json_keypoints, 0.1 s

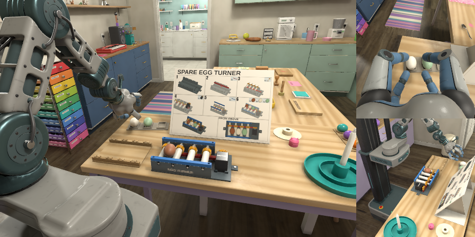R 629 213 110, 76 10 -65, -32 -81 -49, 53, tips 0 -35 158, 36 0 157, 0 36 157, -36 0 157. Base. Camera -148 -249 493, 85 27 -44, 28 -96 -4
{"arm": {"points": [537.9, 201.1, 187.8, 640.1, 242.0, 128.0, 617.0, 183.2, 92.3], "thumb": [0.0, -35.4, 157.7], "index": [35.6, 0.0, 157.2], "middle": [0.0, 36.1, 157.4], "ring": [-35.7, 0.0, 156.9]}, "base": [0.0, 0.0, 0.000]}

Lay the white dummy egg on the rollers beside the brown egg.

{"arm": {"points": [549.9, 212.5, 184.1, 651.6, 256.7, 125.7, 629.7, 198.6, 88.5], "index": [35.2, 0.0, 157.1], "ring": [-35.6, 0.0, 156.9]}}
